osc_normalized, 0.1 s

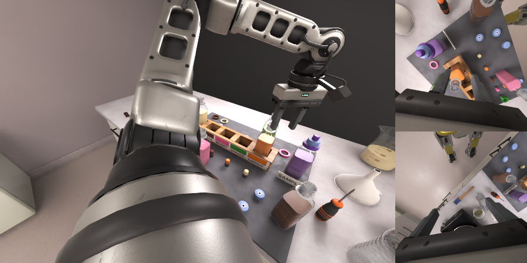R 340 -72 380, 0 0 -100, 0 100 0, 110. L 414 344 227, 0 0 -100, -97 23 0, 48. Base. Head 74 37. Camera 64 84 463, 22 77 -60, 96 -28 0

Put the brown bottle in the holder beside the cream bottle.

[0.000, 0.000, 0.000, 0.000, 0.000, 0.000, -1.00, -0.041, -0.129, 0.014, 0.000, 0.000, 0.000, 0.12, 0.000, 0.000, 0.000, 0.000, 0.000]
